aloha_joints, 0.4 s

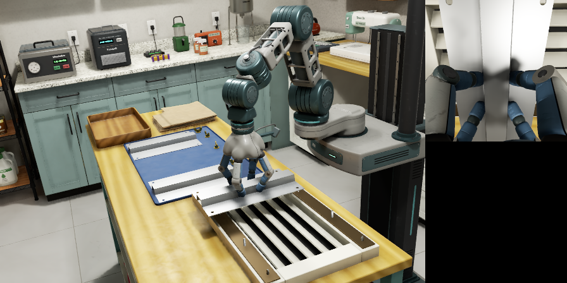R joints -13 -15 16 108 1 55 -17, 542 211 99, 0 -1 -100, 71 71 0, 53, tips 0 -35 156, 36 0 157, 0 36 157, -36 0 157. Torso joints 581. Base. Camera 953 1156 650, -30 -88 -37, -93 36 -9
[-0.232, -0.268, 0.288, 1.890, 0.009, 0.966, -0.292, 0.33, 0.000, -0.035, 0.156, 0.036, 0.000, 0.157, 0.000, 0.036, 0.157, -0.036, 0.000, 0.157, 0.581, 0.000, 0.000, 0.000]

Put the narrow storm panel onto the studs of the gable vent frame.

[-0.396, -0.285, 0.406, 1.713, 0.005, 1.021, -0.111, 0.24, 0.000, -0.006, 0.141, -0.011, 0.001, 0.128, 0.001, -0.010, 0.128, 0.009, 0.001, 0.129, 0.581, 0.000, 0.000, 0.000]
